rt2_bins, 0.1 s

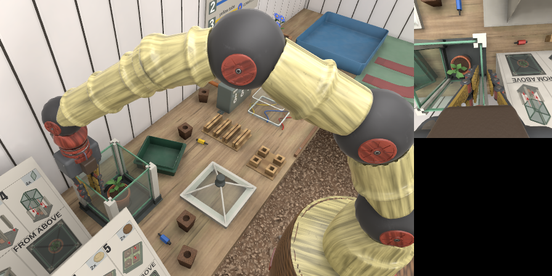R 730 98 152, 1 1 -100, 25 97 1, 20. Camera 290 434 879, 23 -65 -72, -92 -38 5

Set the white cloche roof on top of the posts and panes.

0 128 128 135 128 128 128 216
